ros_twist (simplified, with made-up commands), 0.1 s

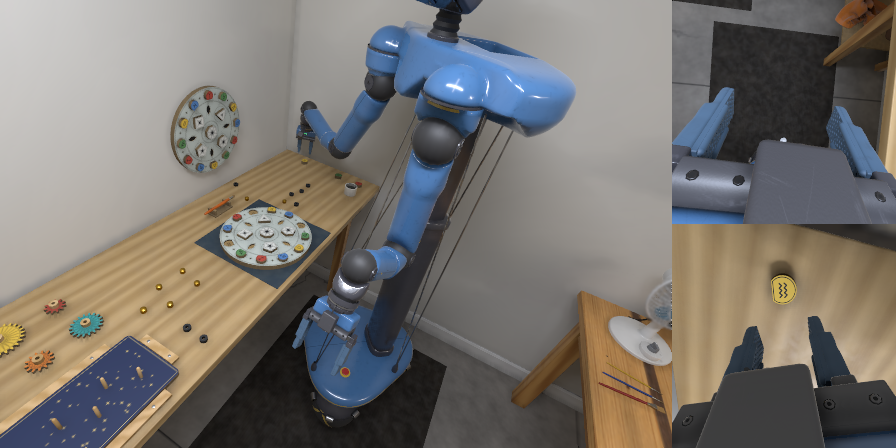R 226 -709 88, -2 -10 -99, -96 29 -1, 47. L 356 487 187, 36 38 -85, 72 -70 0, 94. Base. Camera 499 886 880, -24 -76 -61, -97 19 15

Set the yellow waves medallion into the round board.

right_twist: {linear: {x: -0.031, y: -0.073, z: -0.072}, angular: {x: 0.01, y: 0.03, z: -0.32}}
right_gripper: {position: 0.047}
left_twist: {linear: {x: 0.000, y: 0.000, z: 0.000}, angular: {x: 0.00, y: 0.00, z: 0.00}}
left_gripper: {position: 0.094}
cmd_vel: {linear: {x: 0.000, y: 0.000}, angular: {z: 0.00}}
